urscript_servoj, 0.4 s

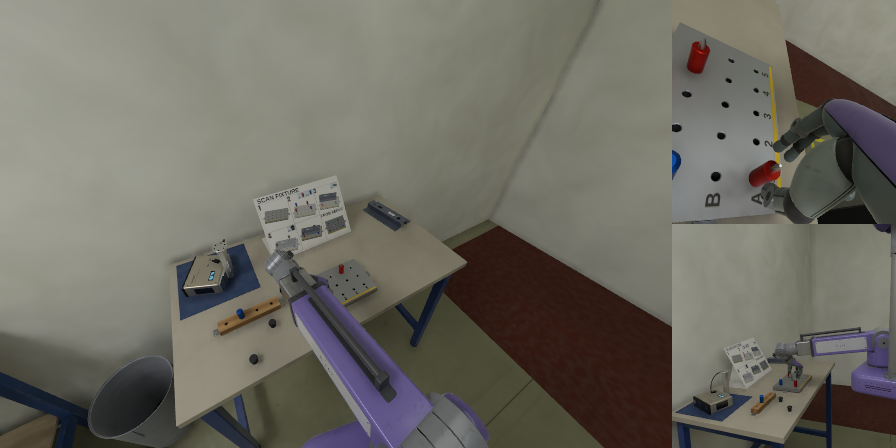R joints -19 83 60 -31 -104 123, 543 64 83, 1 -1 -100, -27 -96 0, 33, tips 15 24 122, 24 73 123, 7 71 123, -8 29 70, -17 31 62. Torso joints 709. Base. Head -16 39. Camera 38 148 840, 74 -22 -63, -28 -96 0
servoj([-0.3339, 1.4487, 0.060, -0.5422, -1.8108, 2.1430])
rq_move(166)
set_thumb([0.015, 0.024, 0.122])
set_index([0.024, 0.073, 0.123])
set_middle([0.007, 0.071, 0.123])
set_ring([-0.008, 0.029, 0.070])
set_little([-0.017, 0.031, 0.062])
set_torso([0.709])
set_base([0.000, 0.000, 0.0000])
set_head([-0.2852, 0.6863])

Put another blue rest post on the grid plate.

servoj([-0.3891, 1.5107, 0.056, -0.6087, -1.7598, 1.9368])
rq_move(164)
set_index([0.024, 0.072, 0.123])
set_middle([0.006, 0.071, 0.123])
set_ring([-0.008, 0.031, 0.075])
set_little([-0.018, 0.032, 0.066])
